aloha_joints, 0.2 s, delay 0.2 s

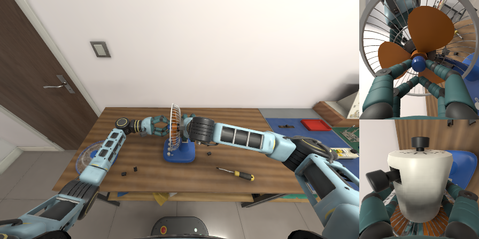R joints 61 33 -76 121 -151 85 79, 499 -34 234, 65 14 -75, -76 2 -65, 81, tips 19 -47 131, 19 50 131, -19 50 132, -19 -48 132. L joints 25 19 -18 74 111 -76 -65, 521 51 222, 6 -100 -3, -38 1 -93, 19, tips 18 17 131, 19 -18 131, -19 -6 127, -19 6 127. Torso joints 781. Base. Head 0 47. Camera 135 2 681, 68 0 -73, 0 -100 0
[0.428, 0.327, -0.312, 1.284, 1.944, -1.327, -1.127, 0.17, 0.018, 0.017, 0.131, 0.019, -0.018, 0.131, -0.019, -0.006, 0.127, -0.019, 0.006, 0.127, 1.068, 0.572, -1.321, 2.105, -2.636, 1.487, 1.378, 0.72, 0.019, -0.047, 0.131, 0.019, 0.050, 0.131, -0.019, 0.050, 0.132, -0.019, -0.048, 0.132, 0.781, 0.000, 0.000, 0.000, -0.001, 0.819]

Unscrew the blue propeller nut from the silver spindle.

[0.469, 0.417, -0.449, 1.287, 2.026, -1.318, -0.049, 0.03, 0.019, -0.002, 0.123, 0.019, 0.011, 0.117, -0.019, 0.010, 0.119, -0.019, -0.009, 0.119, 1.067, 0.573, -1.327, 2.109, -2.643, 1.490, 1.377, 0.59, 0.018, -0.004, 0.122, 0.018, -0.017, 0.107, -0.020, -0.015, 0.111, -0.020, 0.016, 0.107, 0.781, 0.000, 0.000, 0.000, -0.002, 0.819]
